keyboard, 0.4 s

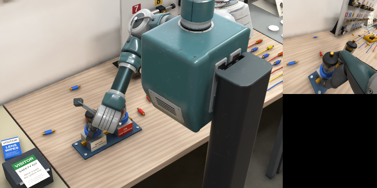R -157 1058 1109, -42 89 15, 34 0 94, 71, tips 15 3 124, 24 90 126, 6 90 125, -10 40 66, -21 39 60. Base. Camera 1136, 0 63 78, 100 -1 0

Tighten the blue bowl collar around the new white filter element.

> x23 thumb 0 13 0 index 0 -12 0 middle 0 -13 1
